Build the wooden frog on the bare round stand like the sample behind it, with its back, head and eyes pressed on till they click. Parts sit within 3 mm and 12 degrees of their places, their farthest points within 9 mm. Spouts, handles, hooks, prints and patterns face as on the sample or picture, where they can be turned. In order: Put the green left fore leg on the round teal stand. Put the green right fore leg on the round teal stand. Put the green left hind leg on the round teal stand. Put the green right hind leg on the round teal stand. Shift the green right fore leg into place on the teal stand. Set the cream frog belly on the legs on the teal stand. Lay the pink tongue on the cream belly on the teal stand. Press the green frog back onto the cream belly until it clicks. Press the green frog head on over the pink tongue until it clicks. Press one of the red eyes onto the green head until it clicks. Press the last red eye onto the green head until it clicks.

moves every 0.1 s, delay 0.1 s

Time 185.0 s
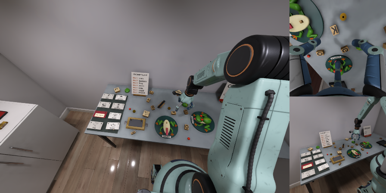C552 R574660353498600499579502561084t500445647i541524647m460523646e563531298

R537515545501493499500t500508500i497498500m502499500
R529525535501494499500t500502500i495497500m505497500
R517532522501495499500t500511498i483491496m516491496
R507532510t500503500i496498500m504498500
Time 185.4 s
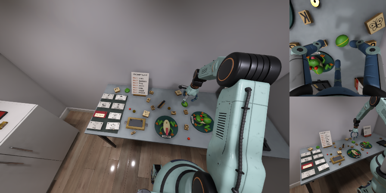C552 R590666372499600498572502569072t500453647i537521647m464521646e571547309

R501525502501499499500t500514498i488493497m511493497
R499516500t500499501i508505502m491505502
R499508499
hold
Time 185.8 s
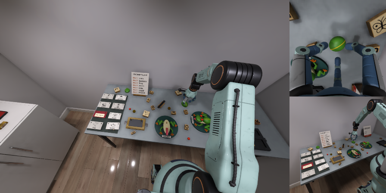C552 R592677375500600499571501571050t500463645i527516645m473516645e573555314

hold
Rm499501500
R500501500
R501507500500498500500
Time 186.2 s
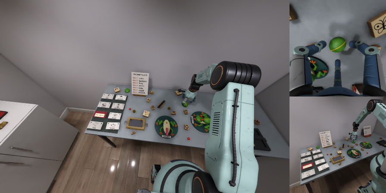C552 R592678375500600499571500571068t500458647i536521647m464521647e573556314

R502514500500496500500
R502518500
R501518500500498500500
R500513500
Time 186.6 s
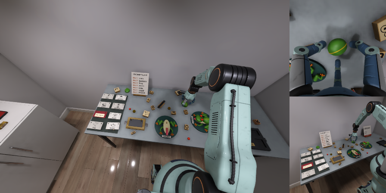C552 R593684375500600499568501573068t500458647i536521647m464521647e574559316

R500508500
R500503500
R500501500
hold
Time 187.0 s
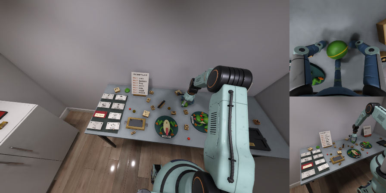C552 R593687375500600499567500574068t500458647i536521647m464521647e574562317

hold
Rt500505500i495497500m504497500
hold
Rt500505500i495497500m504497500
Rt500505500i495497500m505497500
Rt500505500i495497500m505498500
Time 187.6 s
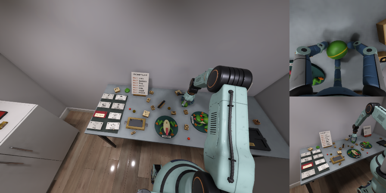C552 R593687375500600499567500574057t500463647i531518647m468518647e574562317

Rt500505500i495497500m505498500
Rt500502499i497498499m503499499
Rt500505498i493496497m507496497
Rt500508497i489493495m511493496
Rt500509497i488493495m511493496
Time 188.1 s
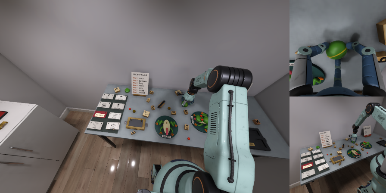C552 R593687375500600499567500574051t500466646i528516647m471517646e574562317

hold
Ri489494497
Rt500508498i490494497
hold
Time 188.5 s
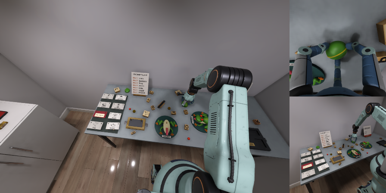C552 R593687375500600499567500574050t500467646i527516646m471516646e574562317

hold
R500498500
R500496500
R500491500
R500483500
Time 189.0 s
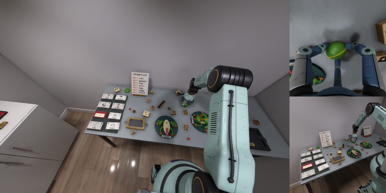C552 R593686375500600499567500574050t500467646i528516646m471516646e574561317

R498467498500502500500
R493454493500504500500
R482450483500507500500
R470457471500509500500
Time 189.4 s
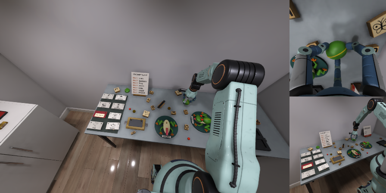C552 R591672373500600500569500572050t500467646i528516646m471516646e572551312

R460473462499510500500
R454490456499510500500
R452498454499510500500
R451500453499510500500
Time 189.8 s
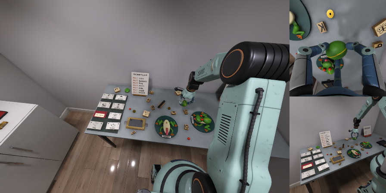C552 R575660358501600500579499561050t500467646i528516646m471516646e563533300

R451501453499510500500
R453503455499510501500
R457510459499509501500
R465519466499508500500
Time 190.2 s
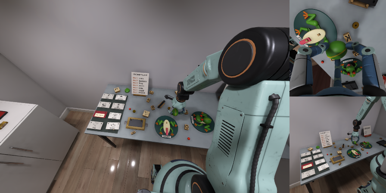C552 R554660338501600500587499548050t500467646i528516646m471516646e552524291

R477527479500506500500
R489529490500503501500
R497523496
R500515499
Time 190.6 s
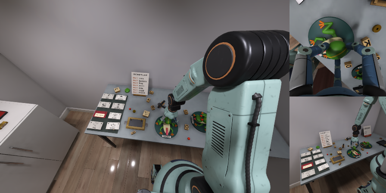C552 R543671328501600499591499541050t500467646i528516646m471516646e546528295

R500508500
hold
hold
hold
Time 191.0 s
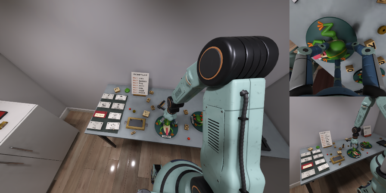C552 R543675327501600499591500541050t500467646i528516646m471516646e545531298

R500501499
R500503499
R500505500
R500505500
R500505500
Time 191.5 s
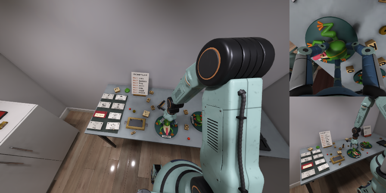C552 R543677327501600499591500541050t500467646i528516646m471516646e545531299

R500504500
R500503500
R501503500
hold
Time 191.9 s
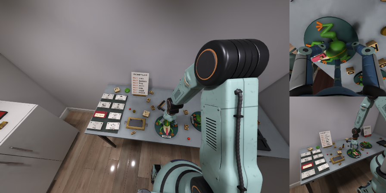C552 R543678327501600499591500541050t500467646i528516646m471516646e545533300

hold
hold
R500503500t500514496i483491494m517489494
R500507500t500518493i478488490m522486490
R500508500t500519493i477488490m523486490
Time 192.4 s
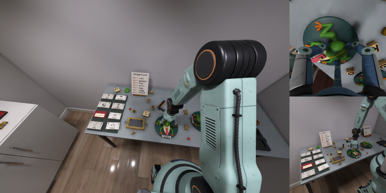C552 R543679327501600499591500541049t500467646i527516646m471516646e545534301

R500510499
R500511499t500518494i478487490m523487490
R500512500500501499500
hold
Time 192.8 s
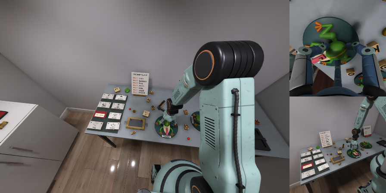C552 R543680328501600500591500540048t500468645i527516646m471517645e545534302

hold
R501511500
hold
R501510500t500516495i478488491m521487492
R501505500t500514496i480489492m519488493
R501500500t500513496i482489493m518489494
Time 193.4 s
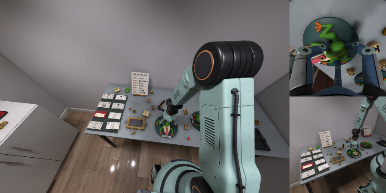C552 R543680328501600500592499540049t500468645i527516645m472517645e545534302

R501498500t500513497i483490494
R501497500t500512497m517490495
R500497500i484491494m516491494
R500497500i484492494m515491494
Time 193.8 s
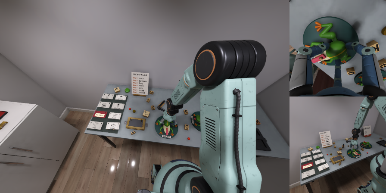C552 R543679327501600499592499540049t500467646i527515646m472517646e545533301

hold
hold
Rt500509497i489494496m511493496
R500497499t500503499i496498499m504498499
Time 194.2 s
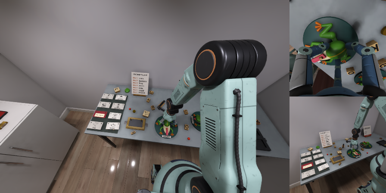C552 R543679327501600499592499540048t500467646i527515646m472517646e545533301

Rt500499500i501501500m499501500
R500496499t500497500i503502500m497501500
R500493499t500495500i505503500m495502500
R500488500t500494500i507504500m495502500
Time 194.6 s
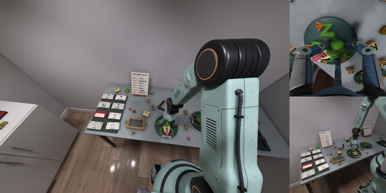C552 R543677327501600500592499540053t500465646i529516646m470518646e545532300

R500482500i505503500
R500480499i503502500m498501500
R500487500
hold
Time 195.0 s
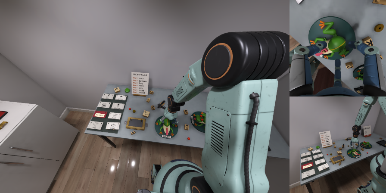C552 R543670327501600500592499540064t500460646i535519646m466520646e546527295

R500500501
hold
R500499500t500504500i496498500m504498500
R500493500
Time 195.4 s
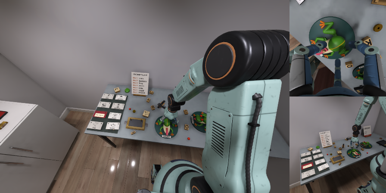C552 R543669327501600499592499540064t500460646i535519646m466520646e546527294

R500486500t500504500i496498500m504498500
R500479499500500501500t500504500i496498500m504498500
R500476499t500504500i496498500m504498500
R500480500t500501500i499500500m501499500
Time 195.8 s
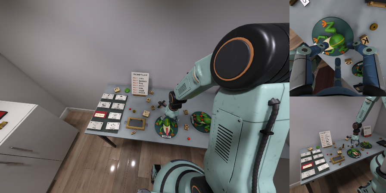C552 R543662327501600500592500540052t500466646i530517646m471517646e546523289

R500487500t500507498i491495497m509494497
Rt500502500i499500500m501499500
Rt500507498i491495497m509495497
R500500501t500498501i503502501m497502501
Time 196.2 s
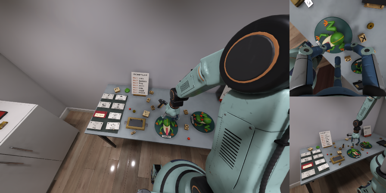C552 R543657327501600500592500540042t500470646i525514645m476514645e547519284

hold
R500500500i505503502m495503502
B500502500
B500506500
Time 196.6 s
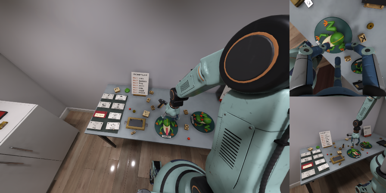C552 R543657327501600499592500540046t500469646i527516646m474515646e547519284

B500510500
B500514500
B500518500
B500522500
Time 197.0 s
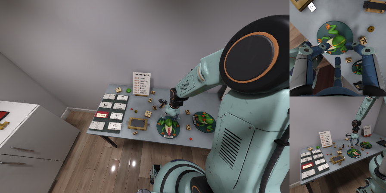C552 R543657327500600500592500540047t500469646i527516646m473516646e548519284

B500525500
B500528500
B501530500
B501533499
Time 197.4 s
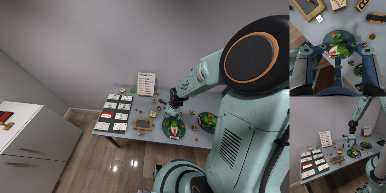C552 R543657327500600500592500540047t500469646i527516646m473516646e549519284

B500535499
B500536500
B500537500
B500537500
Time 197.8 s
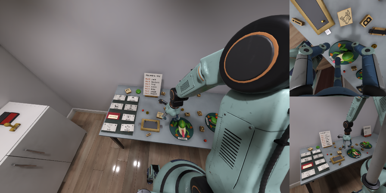C552 R543657327501600500592500540047t500469646i527516646m473516646e549519284

B500538500
B500537500
B500537500
B501536500
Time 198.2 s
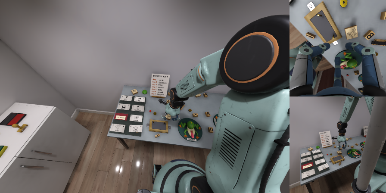C552 R543657327501600500592500540047t500469646i527516646m473516646e549519284

B501534500
B500531499
B500529499
B500526500
